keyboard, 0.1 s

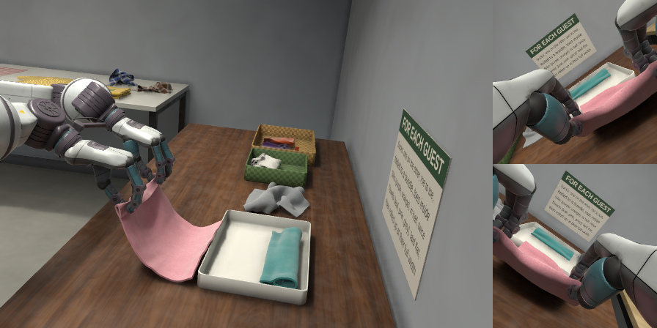R -227 452 949, 34 94 -6, 94 -34 -8, 1, tips 22 47 152, 29 69 155, 6 68 154. L -196 453 1123, 33 94 -6, -92 34 21, 2, tips 22 -48 152, 30 -71 155, 6 -69 155. Base. Camera 1402, 3 33 94, 100 -9 0

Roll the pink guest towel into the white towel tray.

R> a7 f7 w1 x1 L> a7 f7 w1 x2
